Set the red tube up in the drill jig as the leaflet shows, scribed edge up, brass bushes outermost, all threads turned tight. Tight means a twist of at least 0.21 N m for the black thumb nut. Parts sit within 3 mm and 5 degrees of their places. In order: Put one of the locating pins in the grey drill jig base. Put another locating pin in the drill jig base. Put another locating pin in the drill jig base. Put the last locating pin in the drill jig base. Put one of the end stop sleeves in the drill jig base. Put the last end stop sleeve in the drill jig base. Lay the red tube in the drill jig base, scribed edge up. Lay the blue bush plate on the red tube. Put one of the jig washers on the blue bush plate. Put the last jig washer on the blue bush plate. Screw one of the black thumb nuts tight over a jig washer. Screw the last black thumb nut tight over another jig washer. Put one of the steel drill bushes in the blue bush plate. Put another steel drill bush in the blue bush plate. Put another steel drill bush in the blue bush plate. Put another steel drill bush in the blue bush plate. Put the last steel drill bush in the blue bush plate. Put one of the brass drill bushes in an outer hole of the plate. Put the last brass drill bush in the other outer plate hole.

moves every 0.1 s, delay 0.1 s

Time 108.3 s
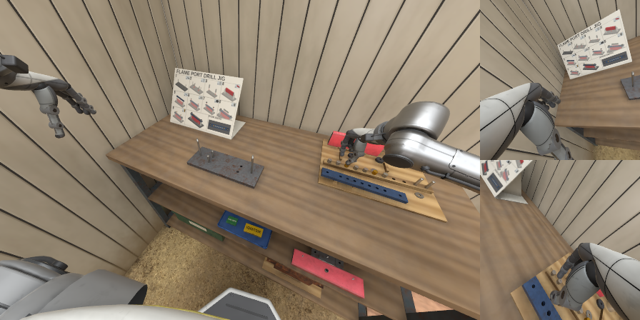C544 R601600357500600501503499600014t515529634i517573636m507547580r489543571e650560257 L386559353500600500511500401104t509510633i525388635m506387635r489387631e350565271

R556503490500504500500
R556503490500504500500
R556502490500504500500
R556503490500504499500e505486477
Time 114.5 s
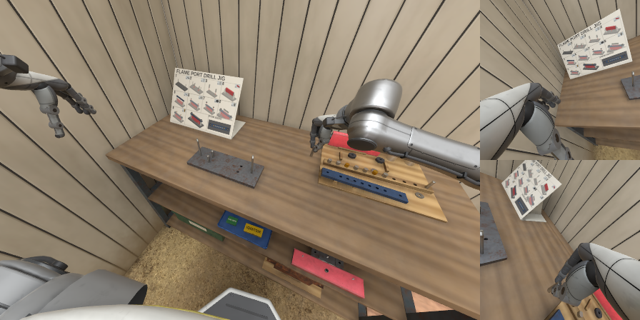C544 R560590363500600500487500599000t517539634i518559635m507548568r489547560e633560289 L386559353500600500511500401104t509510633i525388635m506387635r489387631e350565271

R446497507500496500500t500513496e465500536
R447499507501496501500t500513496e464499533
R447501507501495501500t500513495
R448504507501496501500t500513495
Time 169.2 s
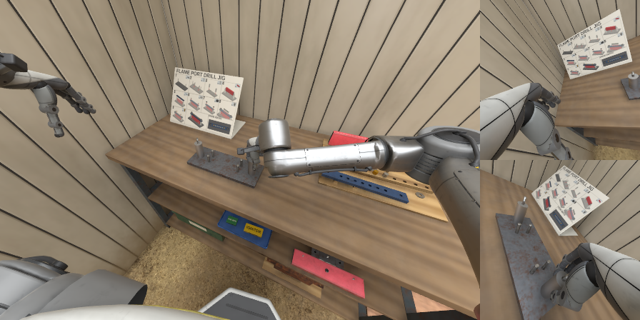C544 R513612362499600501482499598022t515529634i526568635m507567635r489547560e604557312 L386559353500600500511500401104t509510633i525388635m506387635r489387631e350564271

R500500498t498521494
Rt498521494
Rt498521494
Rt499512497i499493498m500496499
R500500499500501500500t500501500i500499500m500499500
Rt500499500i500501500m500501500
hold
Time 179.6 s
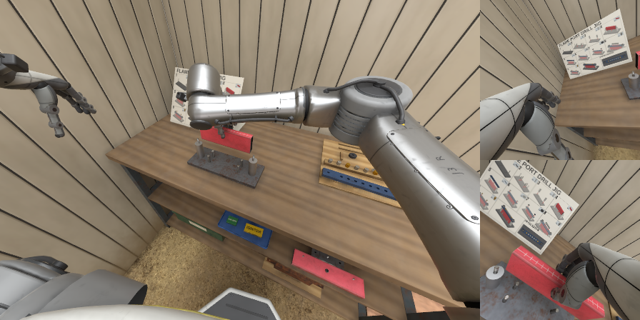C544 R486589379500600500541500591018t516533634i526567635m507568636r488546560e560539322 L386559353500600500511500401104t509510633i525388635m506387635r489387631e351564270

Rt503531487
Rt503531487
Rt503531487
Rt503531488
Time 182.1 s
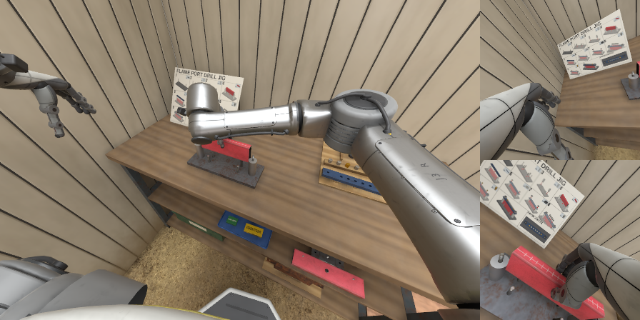C544 R485598376501600499543500590018t516533634i526567635m507568636r488546560e559544323 L386559353500600500511500401104t509510633i525388635m506387635r489387631e350564270

R499509496t502531487
R500511498t502531488
R501513498t502531488e496506500
R502515498t502531488
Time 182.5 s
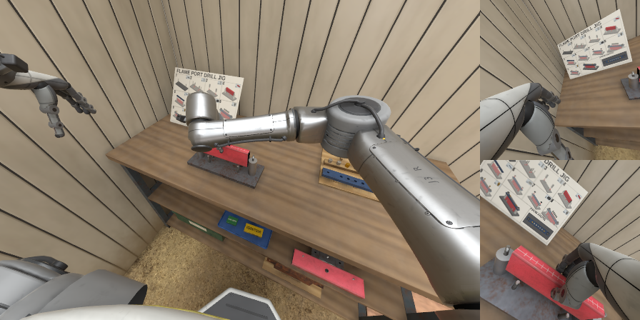C544 R484603375501600499543500590018t516533634i526567635m507568636r488546560e558547323 L386559353500600500511500401104t509510633i525388635m506387635r489387631e351564270

R501515498t502531487
R501513498t502531487
R501508499t502531487
Rt502531488
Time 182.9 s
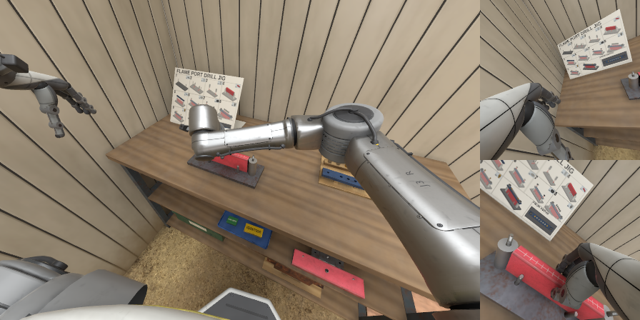C544 R484611375502600499543500590018t516533634i526567635m507567636r488546560e558551323 L386559353500600500511500401104t509510633i525388635m506387635r489387631e351564270

Rt502531487
Rt502531487
Rt502531487
R501500499t501518494i499492497m499490496
Rt500502500i500499500m500499500
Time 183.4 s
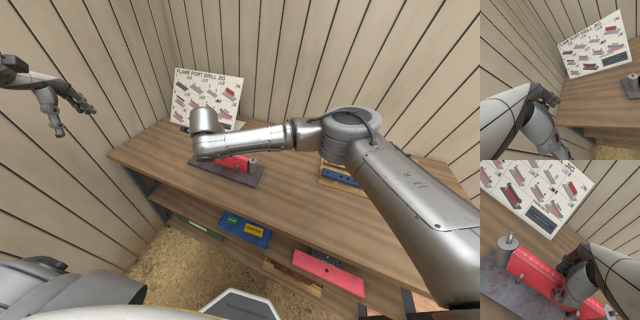C544 R484611375501600500543500590018t516532634i526567635m507567636r488546560e558552323 L386559353500600500511500401104t509510633i525388635m506387635r489387631e350564271

R501499498t500499500i500501500m500501500
Ri500501500
Ri500501500m500501500
R501498499t500500499i500501500
Rt499496500i500504500m500504500
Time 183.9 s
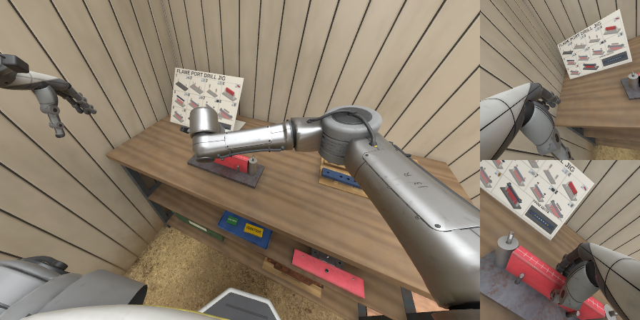C544 R484611375501600499543500590023t515531634i526570635m507570636r488546560e558551323 L386559353500600500511500401104t509510633i525388635m506387635r489387631e351564270

R500497499t499492500i500508500m500508499r500498505
R500495499t498490500i499511500m500510499
R501491498t498491500i499511500m500510499r500500507
R501486498t499491500i500511500m500510500r501499506
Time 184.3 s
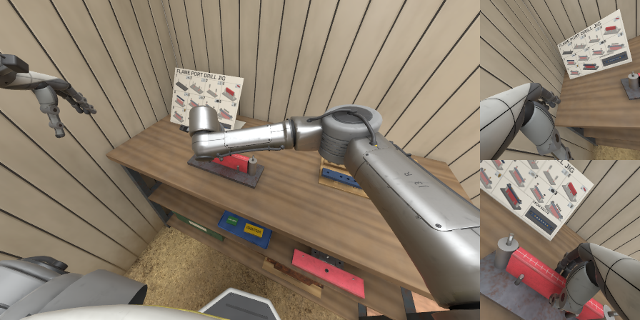C544 R484609375501600499543500590043t514521634i526581635m507580635r488545565e558551323 L386559353500600500511500401104t509510633i525388635m506387635r489387631e351564270

R501480499i500507500r501499505
R505475498i500503500r500499503e503485500
R512470496e511480499
R524471494r500500501
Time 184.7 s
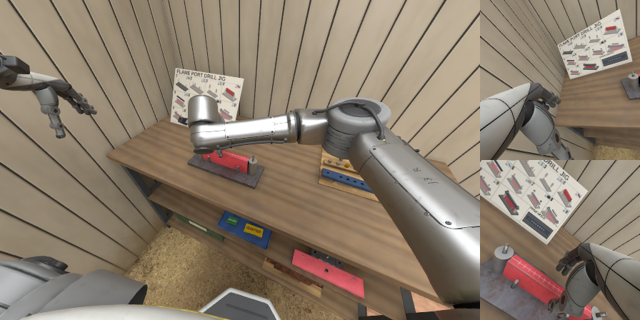C544 R486600375501600500543500590056t513515634i526587635m507587635r489544570e561544323 L386560353500600500511500401104t509510633i525388635m506387635r489387631e351565270

R540478491
R552484489
R558494487500500501500
R558500487e557500487
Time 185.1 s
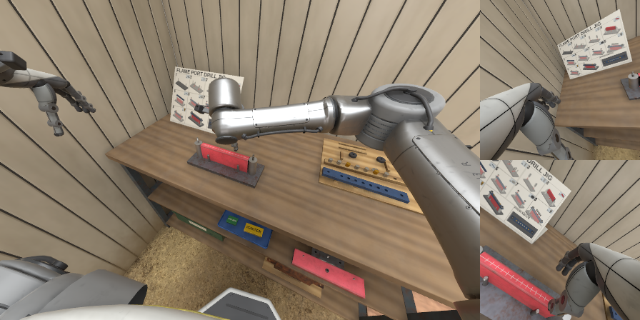C544 R506592371500600501543499591056t513515634i526587635m507587635r489544571e581541320 L386558353500600500511500401104t509510633i525388635m506387635r489387631e350564271

R557503487e554500484
R557504486499499500500e554503480
R557506486e551505477
R557506487500500501500e551505473
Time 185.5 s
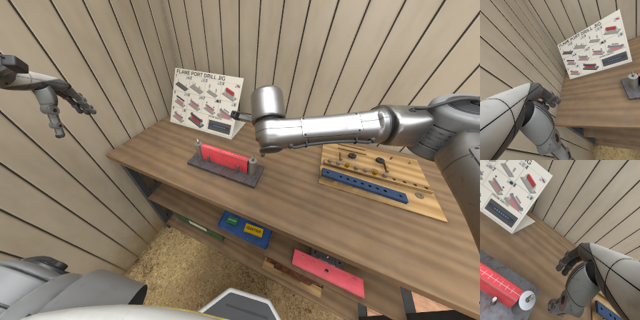C544 R530595365499600501542500591056t513515634i526587635m507587635r489544571e605542312 L386559353500600500511500401104t509510633i525388635m506387635r489387631e350565270

R557505487e548503470
R557505487
R557505487499500501500
R557505487
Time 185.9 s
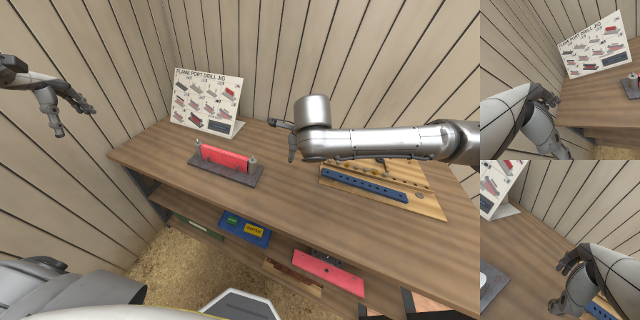C544 R553597360498600501541500591056t513515634i526587635m507587635r489544571e625544297 L386559353500600500511500401104t509510633i525388635m506387635r489387631e350565271

R557505487500500501500e540501457
R557505487e536496455
R557505487500500501500
R556505487
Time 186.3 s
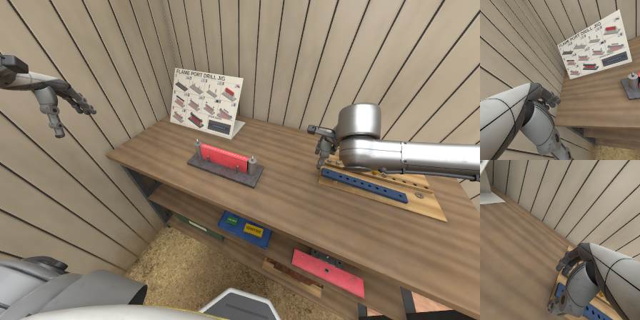C544 R577600355497600501541501591056t513515634i526587635m507587635r489544571e641543278 L386559353500600500511500401104t509510633i525388635m506387635r489387631e350565271

R556505487
R556508487501500501500
R556511487e517496455
R553516488e512496462
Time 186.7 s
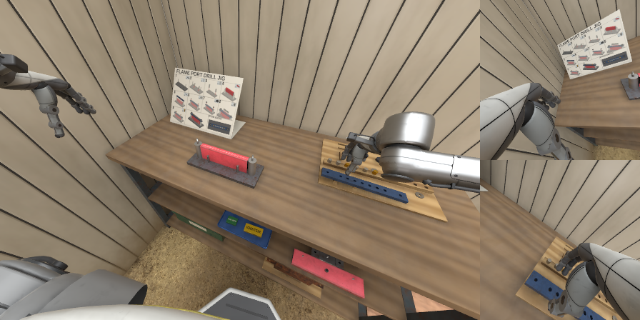C544 R601603350495600501541501591056t513515634i526587635m507587635r489544571e650542257 L386559353500600500511500401104t509510633i525388635m506387635r489387631e350565271

R546522489
R534526491
R520525495
R509519497
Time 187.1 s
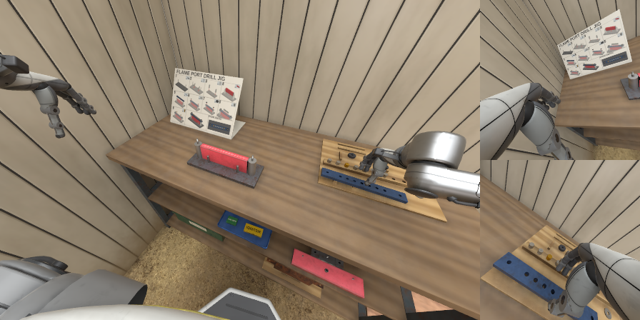C544 R616614347495600501541501591056t513515634i526587635m507587635r489544571e653544248 L386559354500600500511500401104t509510633i525388635m506387635r489387631e350565271

R503509499
R500501499
hold
hold
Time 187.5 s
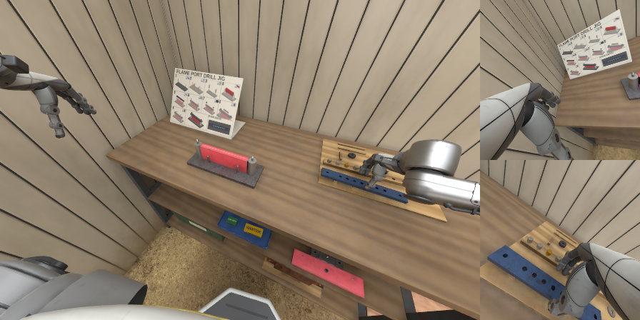C544 R616616347495600502541500591056t513515634i526587635m507587635r489544571e653546247 L386559353500600500511500401104t509510633i525388635m506387635r489387631e350565271

hold
hold
R499500500
hold
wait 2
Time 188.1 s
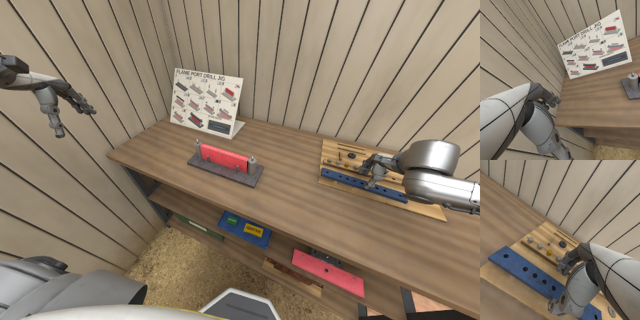C544 R616616347495600502541500591056t513515634i526587635m507587635r489544571e653546248 L386559353500600500511500401104t509510633i525388635m506387635r489387631e350565271

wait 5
R500506499t500503500i500497500m500497500
R500512499t501505500i500495500m500495500
R501513498t501505500i500495500m500495500
R501511498t501504500i500495500m500495500
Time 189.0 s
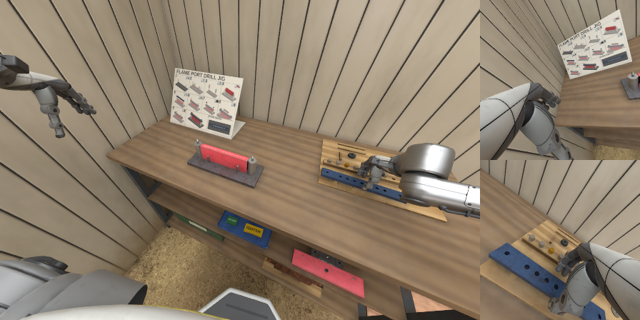C544 R616620347495600501541501591047t513519634i526583635m507582635r489544571e653548248 L386559353500600500511500401104t509510633i525388635m506387635r489387631e350565271

R501508499501499500500t501504500i500495500m500495500
R501505499t501504500i500495500m500495500
R500502499t501504500i500495500m500495500
Rt501504500i500495500m500495500
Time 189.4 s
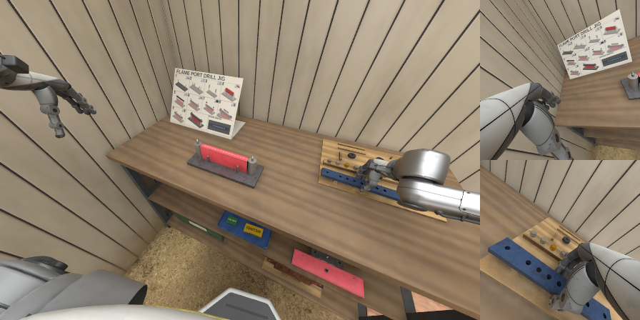C544 R616623347495600502540500592038t514523634i526577635m507577636r489544571e653550248 L386559353500600500511500401104t509510633i525388635m506387635r489387631e350565271

Rt500500499i500499500m500499500
Rt501512498i499495499m499494498r500500499
Rt502524494i499489497m499489496r500500497
Rt503533490i498484496m499484494
Rt503531490r500500497
Rt503532490i498483496m500483494r500500497
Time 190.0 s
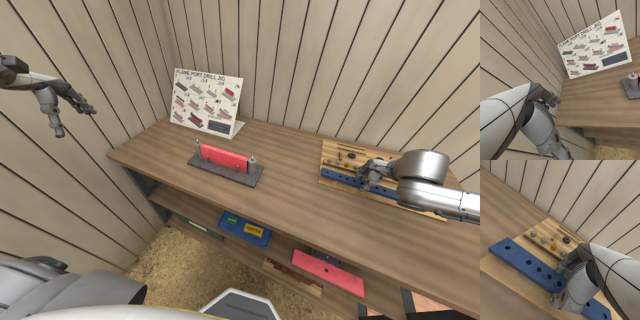C544 R616623347495600502540500592034t514525634i525575635m507575635r489544568e653550248 L386559353500600500511500401104t509510633i525388635m506387635r489387631e350565271

Rt503532490r500500497
Rt503532490r500500497
R500497499t503532489r500501497
R500494499t503532489r500501497
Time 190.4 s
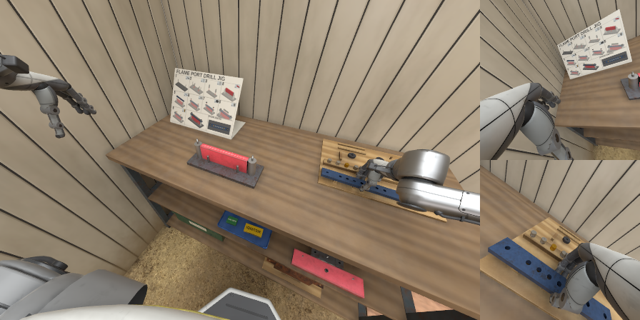C544 R616623347495600502540500591034t514525634i526575636m507575635r489544564e653550248 L386559353500600500511500401104t509510633i525388635m506387635r489387631e350565271

R500490499t503532489i498484495r500501497
R499486499t503532489r500501498
R497480500t503532489
R493473500t503532489r500501499
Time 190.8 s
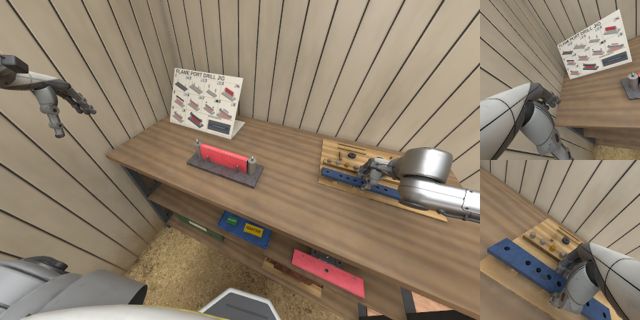C544 R616620347495600502540500592034t514525634i526575635m508575636r489545561e653548247 L386559353500600500511500401104t509510633i525388635m506387635r489387631e349565270

R482471503t503532489e496489512
R470472506t503532489e493493522
R459477508t503532489e491498530
R451480509t503532489e487502538
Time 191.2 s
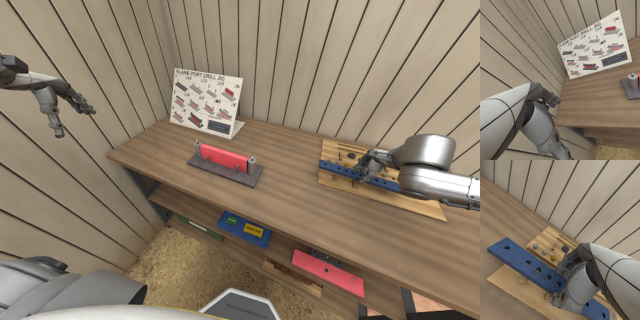C544 R607610349495600502540500591034t514525634i526575635m508575636r489546560e651545254 L386559353500600500511500401104t509510633i525388635m506387635r489387631e349565271

R447484510499500499500t502532489e485504544
R446485511t502532489e480504548
R446486511t502532489e476501548
R446487510t502532489e473502547
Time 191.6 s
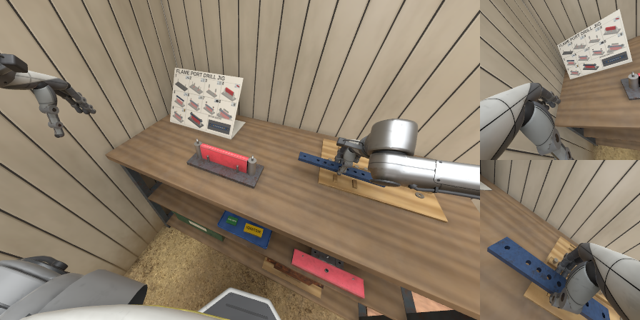C544 R585605354496600501541500591034t514525634i526575635m508575636r489546560e643547273 L386559353500600500511500401104t509510633i525388635m506387635r489387631e350565270

R447487510500500499500t502532489e469502547
R447486510t502532489e465499546
R447488509t502532489e463497543
R447486510500500500500t502532489e460496541
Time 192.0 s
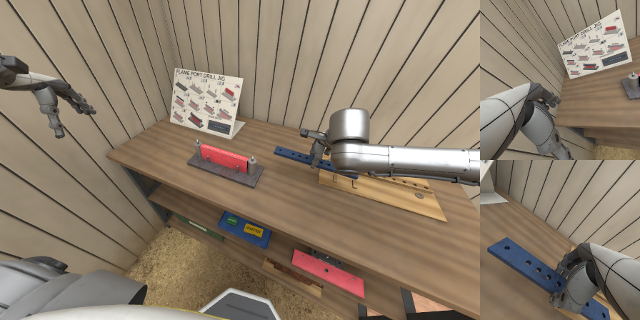C544 R562601359497600501541500591034t514525634i526575635m508575636r489546560e629547292 L386560353500600500511500401104t509510633i525388635m506387635r489387631e350565270

R447486510t502532489e456495539
R447486510500500499500t502532489e456494536
R447487509t502532489e453495533
R447486509t502532489e452493529
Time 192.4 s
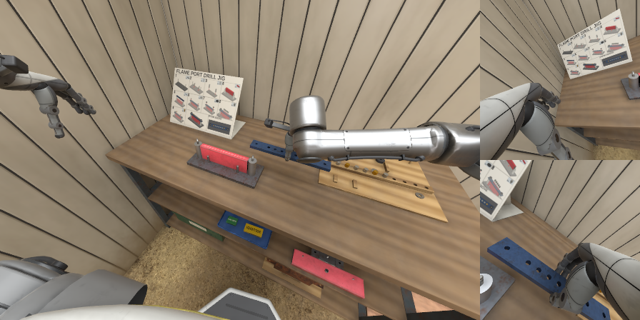C544 R539597364498600500541500591034t514525634i526575635m508575636r489546560e611545308 L386559353500600500511500401104t509510633i525388635m506387635r489387631e350565270

R448487509t502532489e449493526
R448487510500500500500t502532489e448492523
R448486510t502532489e446493520
R448486509501500500500t502532490e447493516
